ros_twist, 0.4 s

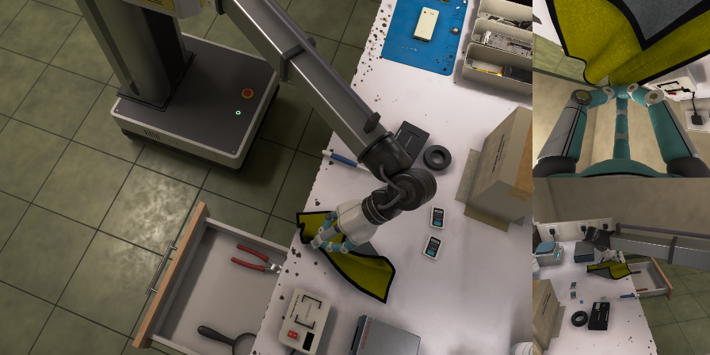R 664 -590 333, -48 -42 -77, 34 -90 28, 0, tips 0 -10 145, 4 -2 142, -8 6 148. Camera 637 -836 1242, -14 35 -93, 93 36 0

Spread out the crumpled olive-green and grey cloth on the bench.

twist: {linear: {x: -0.015, y: 0.034, z: 0.031}, angular: {x: -0.26, y: 0.04, z: -0.17}}
gripper: {position: 0.030}
thumb: {thumb_x: 0.000, thumb_y: 0.000, thumb_z: 0.000}
index: {index_x: 0.000, index_y: 0.000, index_z: 0.000}
middle: {middle_x: 0.000, middle_y: 0.000, middle_z: 0.000}
